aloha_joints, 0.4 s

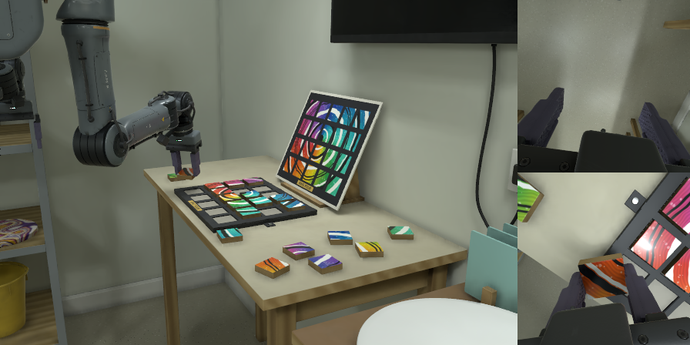R joints -3 -2 42 105 4 -91 -4, 339 -524 870, 14 -12 -98, -68 -74 0, 49. L joints 27 -12 -48 81 35 -111 14, 457 -78 967, 0 0 -100, 0 -100 0, 94. Torso joints 611. Base. Camera -1032 -129 1246, 88 -40 -26, -42 -91 -1
[0.470, -0.207, -0.831, 1.414, 0.614, -1.946, 0.249, 1.00, -0.048, -0.043, 0.734, 1.837, 0.078, -1.584, -0.068, 0.52, 0.611, 0.000, 0.000, 0.000]

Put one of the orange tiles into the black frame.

[0.470, -0.208, -0.831, 1.413, 0.614, -1.945, 0.249, 1.00, -0.060, 0.015, 0.698, 1.789, 0.367, -1.686, 0.360, 0.46, 0.611, 0.000, 0.000, 0.000]
